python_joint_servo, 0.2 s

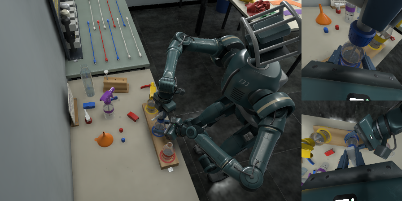R joints 110 2 -101 66 -68 90 42, 498 36 186, -1 -1 -100, -34 94 -1, 20. L joints 67 46 -85 115 -148 33 -134, 509 32 75, 60 -63 -49, -72 -69 1, 56. Torso joints 275. Base. Camera 773 631 1087, -21 -59 -78, -96 28 4
right.servo_j([1.915, 0.030, -1.762, 1.156, -1.184, 1.565, 0.740])
right.gripper.move(0.020)
left.servo_j([1.171, 0.801, -1.489, 2.014, -2.576, 0.582, -2.340])
left.gripper.move(0.056)
torso.move(0.275)
base.move(0.000, 0.000, 0.000)

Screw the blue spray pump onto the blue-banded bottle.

right.servo_j([1.934, 0.020, -1.803, 1.152, -1.147, 1.529, 1.219])
right.gripper.move(0.000)
left.servo_j([1.167, 0.799, -1.487, 2.020, -2.594, 0.586, -2.340])
left.gripper.move(0.050)
